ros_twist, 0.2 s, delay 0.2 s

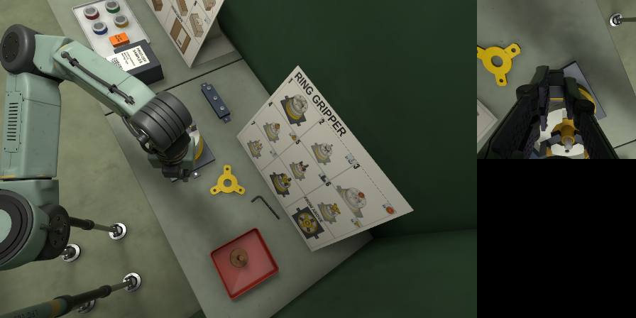R 547 13 161, 0 -1 -100, -91 42 0, 15. Base. Camera 537 -190 760, 24 27 -93, 90 -42 11

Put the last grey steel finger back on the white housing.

twist: {linear: {x: 0.020, y: 0.115, z: -0.022}, angular: {x: 0.02, y: 0.00, z: 0.04}}
gripper: {position: 0.000}
cmd_vel: {linear: {x: 0.000, y: 0.000}, angular: {z: 0.00}}
